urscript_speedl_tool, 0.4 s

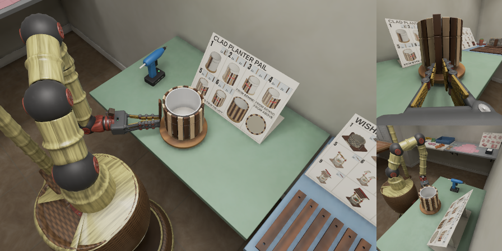R -138 928 641, 100 3 9, 9 0 -100, 18. Base. Camera 1001, 0 83 55, 100 0 0

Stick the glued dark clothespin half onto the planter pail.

speedl(in_tool([-0.001, 0.001, 0.005, -0.02, 0.00, 0.00]), a=5)
rq_move(225)
set_base([0.000, 0.000, 0.000])
